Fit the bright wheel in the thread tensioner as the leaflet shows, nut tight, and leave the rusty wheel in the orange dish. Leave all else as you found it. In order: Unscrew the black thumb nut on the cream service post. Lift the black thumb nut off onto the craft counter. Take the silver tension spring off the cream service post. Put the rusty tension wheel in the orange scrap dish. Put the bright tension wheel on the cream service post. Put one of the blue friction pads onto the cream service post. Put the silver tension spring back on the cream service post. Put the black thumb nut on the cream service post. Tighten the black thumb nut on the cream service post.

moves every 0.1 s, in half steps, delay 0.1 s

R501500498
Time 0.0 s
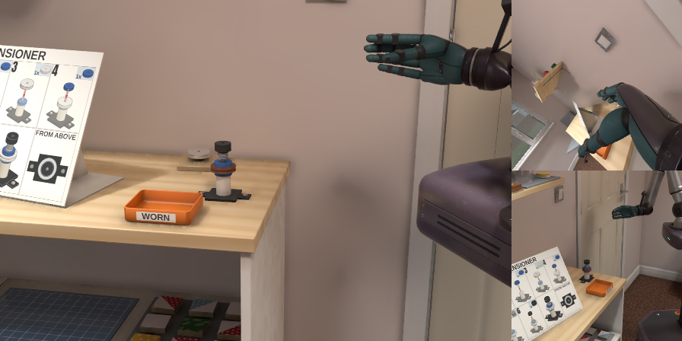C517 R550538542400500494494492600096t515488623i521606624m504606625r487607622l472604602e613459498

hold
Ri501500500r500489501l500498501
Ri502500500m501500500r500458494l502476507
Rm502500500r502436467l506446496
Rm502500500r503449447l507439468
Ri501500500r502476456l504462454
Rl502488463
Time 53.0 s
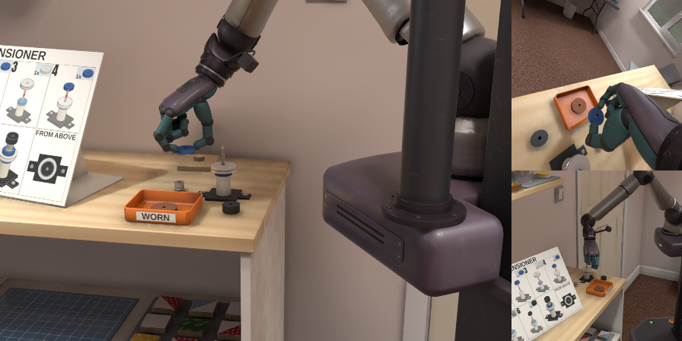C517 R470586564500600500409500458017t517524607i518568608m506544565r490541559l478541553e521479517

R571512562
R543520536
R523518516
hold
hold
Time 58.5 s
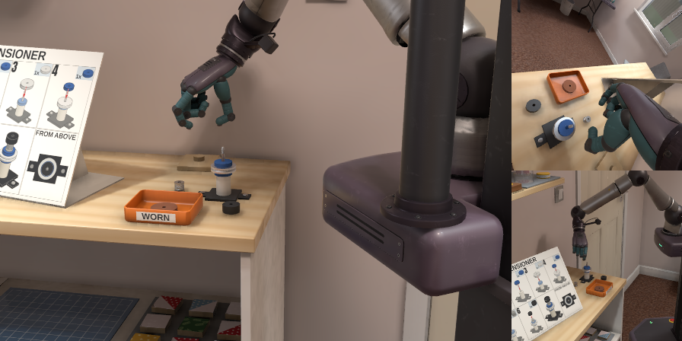C517 R476580580497600503409498458030t517516609i516579612m506543577r490540566l479539559e523481522

Rt497476512i504524509m499551543
Rt498480505i505512503m499555527
Rt499488500i506504501m502538508
Rt500495499i504502500m502518500
hold
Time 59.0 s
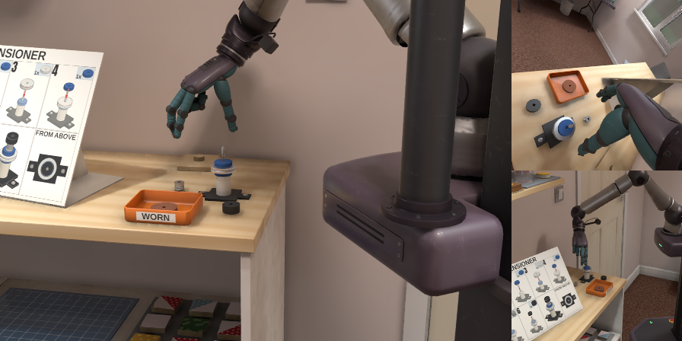C517 R476580580497600503409498458096t516489623i523604625m505603626r490540566l479539559e523481522

R500496500t499506501i500494501m501494500
R490480503502500501500t499516501i500486501m500488500
R474470507506498505500i500487500m500487500
R446486516519488515500t500512500i500490499m500488500e499504504
R427524521528480522500t500512500i500489500m500488500
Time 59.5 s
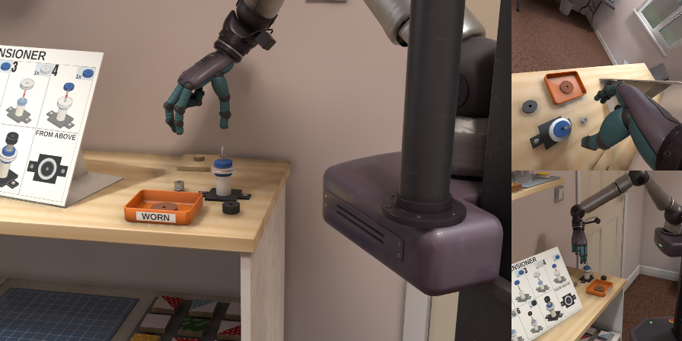C517 R473578580495600505410498457074t515503624i524591625m506594625r490540566l479539559e523481522

R435580520522470515500t500514500i500487500m500488500
R455624515506464499500t500513500i500487500m500488500
R477640510487468482500t500509500i500490500m500488500
R491632505474474472500t501502500i500499500m500498500r500500499
R499592502477484474500t500501500i500497500m500496500r500500501
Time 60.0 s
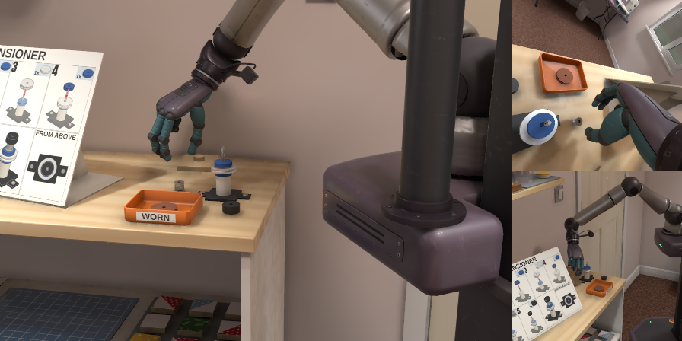C517 R463595584491599509420498440040t515519624i523574625m506575625r490540566l479539559e518494530

Rt500501500r500501500
Rt500506499i500495499m500495499r500500498l500501498
Rt500502500i500499500m500499500r500500499l500501500
R501500498t500506499i500498500m500497499r500500499l500501499
Rt500498500i500501500m500500501r500500502l500500501
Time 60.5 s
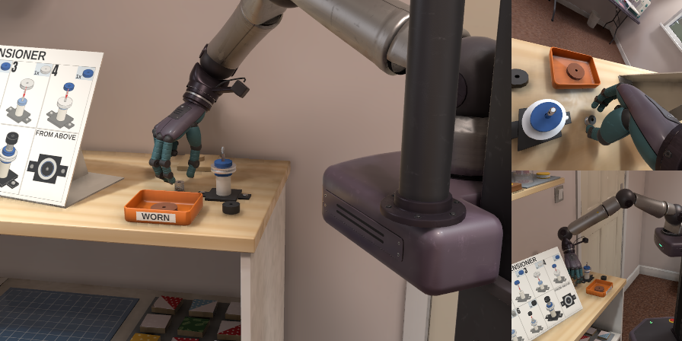C517 R463604584501600500423501436034t515523624i524572625m506572625r490540565l479539559e513508535

R501500498t500498500i500501500
R499510502r500500501
R498520503499500502500
R496528505
R500526503
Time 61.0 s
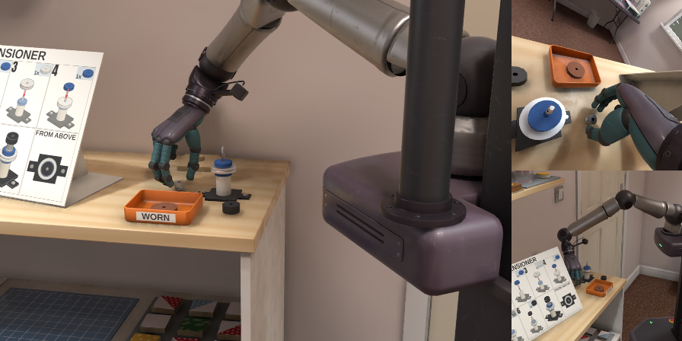C517 R462606584501600500423500436036t515521624i524572625m506572626r490540566l478539559e513510536

R502518501
hold
hold
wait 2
Rt500505500i500496500m500494499
R502498497
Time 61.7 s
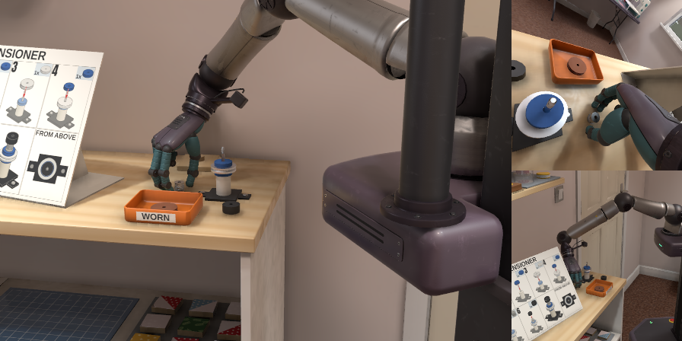C517 R462609585500600500423500436036t515521624i524572625m506572626r490540566l478539559e513513537

Ri500496500m500494499
Rt500503500i500496500m500495500
Rt500503500i500496500
Rt500503500i500496500m500496500
Rt500503500i500496500m500495500
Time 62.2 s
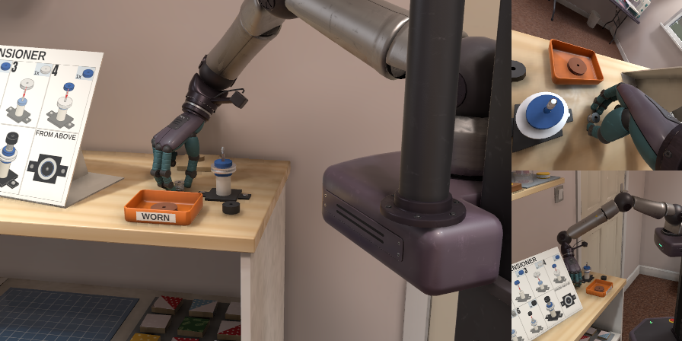C517 R462609585500600500423500436022t515528624i524565625m506563625r490540566l478539559e513513537

Rt500504500i500496500
Ri500496500m500496500
Rt500504500i500496500m500495500
Rt500499500i500496500m500501500
Rt500501500i500499500m500499500
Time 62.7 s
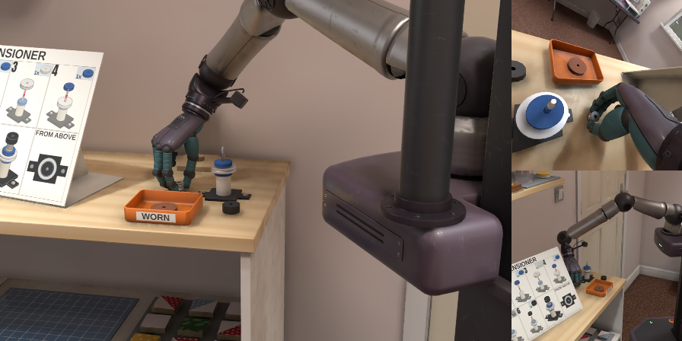C517 R462609584500600500423500436014t515530624i524561625m506559626r490540566l478539559e513513537

Rt500506498i500499499m500498498r500500499
Rt501509498m500496498r500500497l501500497
R503492500t500506499m500497499
R503482500i499498499r500500497
R504460498503502502500r500500497l500500498
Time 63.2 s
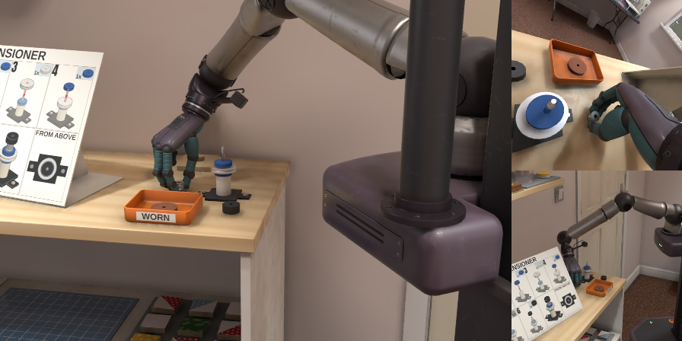C517 R462609585500600500423500436013t515532624i524560625m507559625r490540564l479539557e513513537

R504436498508500506500
R509406495518500517500
R517380491530500526500i500498500r500501498l500501499e543368450
R542370480532500528500
R575380467519500518500l500501499
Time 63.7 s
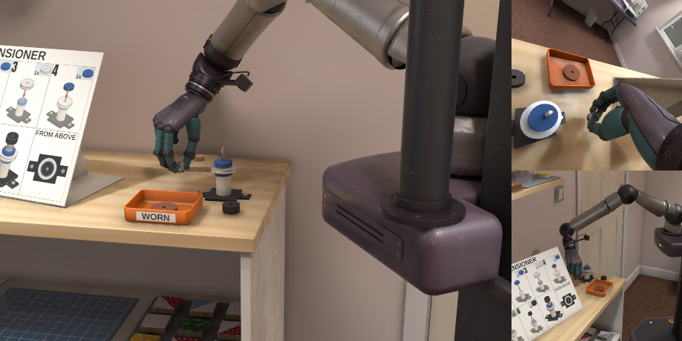C517 R463597585494600507423500436013t515531625i523560625m507558626r490540561l479540555e516500532

R601410460500500500500t501506498r500501499
R611444460479500481500i499497499m500496498
R599480466470500474500t501508498i499496499m500495498r500501499l500500499
R571508478473500476500
R544522486481500482500t500508498r500501499l500501498
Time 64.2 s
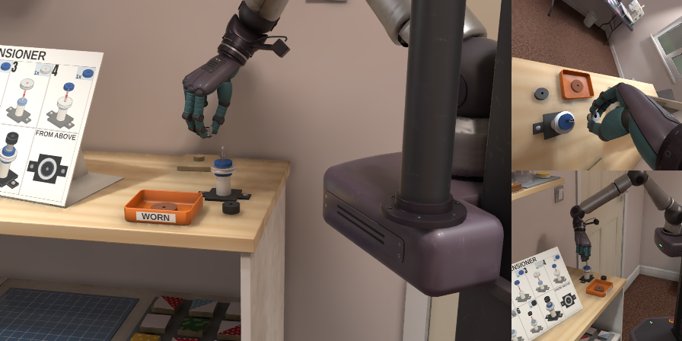C517 R480580578494600506423500436013t516531624i523560625m507558625r490542559l478541554e525482524

hold
hold
hold
hold
hold
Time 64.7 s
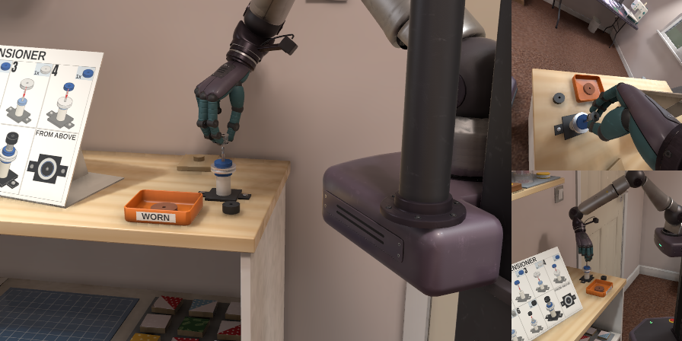C517 R484583576500600500423500436013t516531624i523560625m507558625r490543558l478542552e524484526

R502502501
R503504502
R503506502
R502506501
R500506500
R498506499
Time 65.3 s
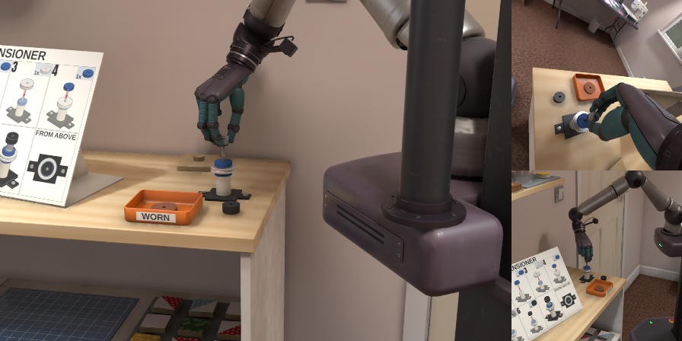C517 R484584577500600500423500436013t516531624i523560625m507558625r490543558l478542552e524484526

R500508500
R501508498
hold
hold
hold
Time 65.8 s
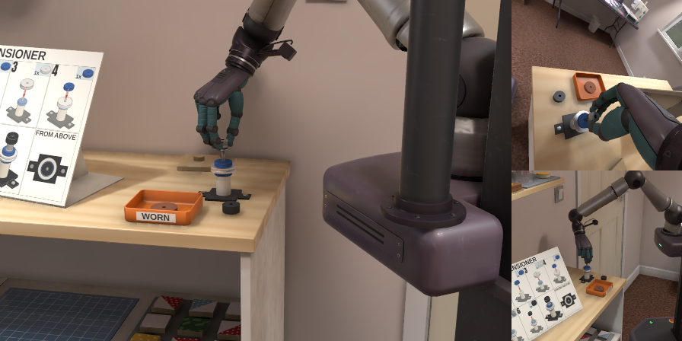C517 R484586577500600500423500436013t516531624i523560625m507558625r490543558l478542552e523485527

hold
R503510500
R503520500
R503522500
hold
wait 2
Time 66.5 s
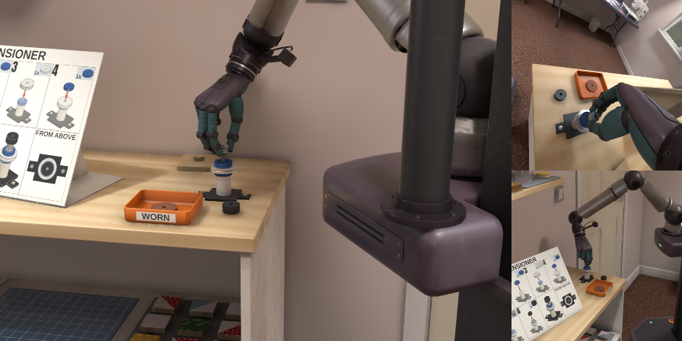C517 R484589577500600500423500437013t516531624i523560625m507558625r490543558l478542552e523487528

hold
R503506500
R503514500
R503516500
R501514498
R501508498
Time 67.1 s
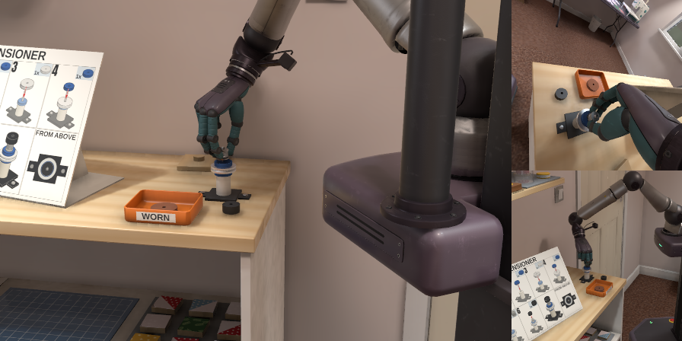C517 R484590577500600500423500436013t516531624i523560625m507558625r490543558l478542552e523488528

hold
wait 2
Rt500504499i500499499m500498499
R503500500500498500500t500501500i500500501m500500501
Rt500498500i500502500m500502500
R503496500t500496500i500504500m500504500
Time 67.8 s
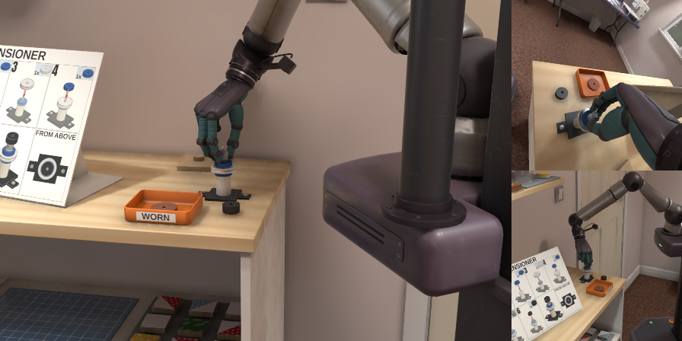C517 R484592577500600500423500436014t516530625i524561626m507558626r490543558l478542552e522488529

R504478498t500490499i500511499m500514499r500499502l500500501
R505456494502498501500t500487500i500515500m500518500r500500503l500498504
R508438473513492510500t500491500i500511500m500513500r500498505l500499503
R514438447522480517500m499505500r500499504l501498505
R523468411528464522500r500498503l501499504
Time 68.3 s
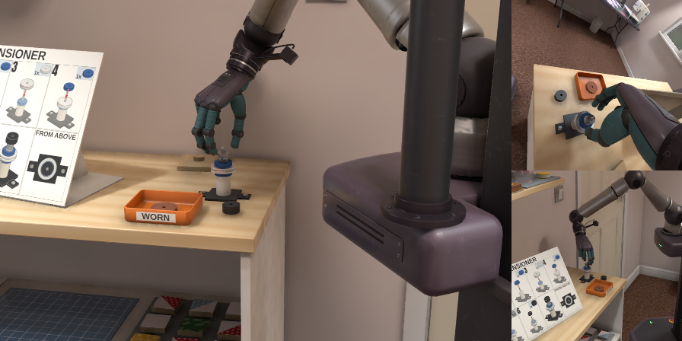C517 R484586575498600503425500434042t515518624i524575625m507576625r490541562l478540555e523485527

R527510386529448518500r500499503e530434442
R524562389515438504500t500501500
R518596410497436488500l500500501
R511612445482446475500
R505608471476460473500
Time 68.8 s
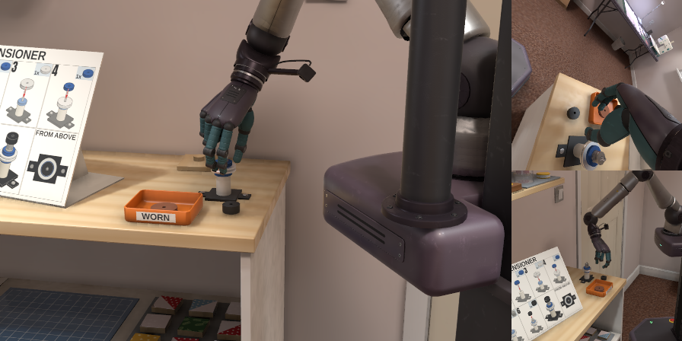C517 R488592557490599511452505413042t515518624i524576625m506576625r490540566l479539559e526476518

R504578488481476479500
hold
hold
hold
hold
